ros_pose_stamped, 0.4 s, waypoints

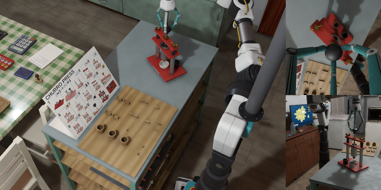R 556 -488 314, 0 -2 -100, -98 20 0, 40, tips 0 -26 198, 24 14 199, -22 13 199. Base. Camera -22 767 1461, 31 -54 -78, -87 -50 0
pose: {position: {x: 0.5558, y: -0.4878, z: 0.3145}, orientation: {x: 0.632, y: -0.775, z: 0.006, w: 0.007}}
gripper: {position: 0.0399}
thumb: {thumb_x: 0.0000, thumb_y: -0.0256, thumb_z: 0.1985}
index: {index_x: 0.0236, index_y: 0.0140, index_z: 0.1994}
middle: {middle_x: -0.0223, middle_y: 0.0134, middle_z: 0.1995}
base: {forward: 0.0000, left: 0.0000, turn_left: 0.000}

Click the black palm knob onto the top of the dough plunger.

pose: {position: {x: 0.5558, y: -0.4878, z: 0.3085}, orientation: {x: 0.632, y: -0.775, z: 0.006, w: 0.006}}
gripper: {position: 0.0254}
thumb: {thumb_x: 0.0000, thumb_y: 0.0034, thumb_z: 0.1885}
index: {index_x: -0.0194, index_y: -0.0090, index_z: 0.1784}
middle: {middle_x: 0.0197, middle_y: -0.0096, middle_z: 0.1795}
base: {forward: -0.0002, left: 0.0004, turn_left: 0.000}
